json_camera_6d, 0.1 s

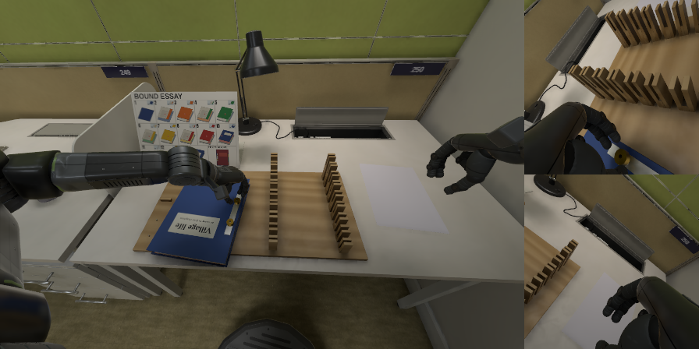R 372 11 389, 2 70 72, 5 -72 70, 30, tips 15 25 124, 24 69 125, 7 69 126, -10 40 66, -21 39 59. L -83 70 601, 3 70 72, -69 53 -49, 28, tips 15 -25 125, 24 -68 125, 6 -68 126, -10 -41 66, -21 -39 60. Base. Head 13 40. Camera 561, -2 -70 -72
{"right": {"position": [0.372, 0.011, 0.389], "rotation": [-0.999, -0.021, 0.049, 0.050, -0.716, 0.696], "gripper": 0.030, "thumb": [0.015, 0.025, 0.124], "index": [0.024, 0.069, 0.125], "middle": [0.007, 0.069, 0.126], "ring": [-0.010, 0.040, 0.066], "little": [-0.021, 0.039, 0.059]}, "left": {"position": [-0.083, 0.070, 0.601], "rotation": [0.723, 0.481, -0.496, -0.690, 0.532, -0.491], "gripper": 0.028, "thumb": [0.015, -0.025, 0.125], "index": [0.024, -0.068, 0.125], "middle": [0.006, -0.068, 0.126], "ring": [-0.010, -0.041, 0.066], "little": [-0.021, -0.039, 0.060]}, "base": [0.000, 0.000, 0.000], "head": [0.222, 0.694]}

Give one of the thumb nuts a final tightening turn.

{"right": {"position": [0.372, 0.011, 0.389], "rotation": [-0.999, -0.021, 0.050, 0.050, -0.716, 0.696], "gripper": 0.030, "thumb": [0.015, 0.025, 0.124], "index": [0.024, 0.069, 0.125], "middle": [0.007, 0.068, 0.126], "ring": [-0.010, 0.040, 0.066], "little": [-0.021, 0.039, 0.060]}, "left": {"position": [-0.082, 0.070, 0.607], "rotation": [0.786, 0.428, -0.447, -0.618, 0.575, -0.537], "gripper": 0.028, "thumb": [0.015, -0.025, 0.125], "index": [0.024, -0.068, 0.126], "middle": [0.006, -0.068, 0.125], "ring": [-0.010, -0.041, 0.065], "little": [-0.021, -0.040, 0.059]}, "base": [0.000, 0.000, 0.000], "head": [0.224, 0.694]}
